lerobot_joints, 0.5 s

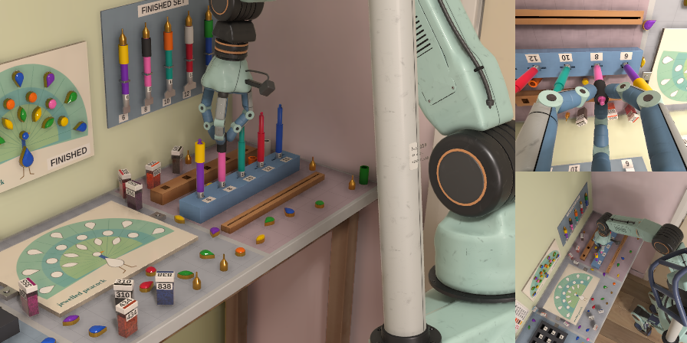R joints -7 21 93 6 53 -73, 498 91 138, 3 11 -99, 22 97 11, 13, tips 0 -15 146, 13 6 146, -12 7 146. Torso joints 209. Camera -739 886 733, 74 -53 -41, -57 -82 2
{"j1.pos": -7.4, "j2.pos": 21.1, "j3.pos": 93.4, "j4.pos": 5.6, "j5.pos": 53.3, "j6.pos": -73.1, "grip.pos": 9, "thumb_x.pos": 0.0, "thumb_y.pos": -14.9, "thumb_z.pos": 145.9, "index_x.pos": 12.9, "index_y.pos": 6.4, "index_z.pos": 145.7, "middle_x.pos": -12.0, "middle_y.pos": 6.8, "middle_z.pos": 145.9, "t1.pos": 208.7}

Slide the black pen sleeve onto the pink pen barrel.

{"j1.pos": -7.2, "j2.pos": 20.5, "j3.pos": 89.4, "j4.pos": 5.0, "j5.pos": 58.9, "j6.pos": -72.5, "grip.pos": 16, "thumb_x.pos": 0.0, "thumb_y.pos": -18.9, "thumb_z.pos": 146.0, "index_x.pos": 16.9, "index_y.pos": 8.7, "index_z.pos": 146.1, "middle_x.pos": -16.3, "middle_y.pos": 9.8, "middle_z.pos": 146.0, "t1.pos": 208.8}
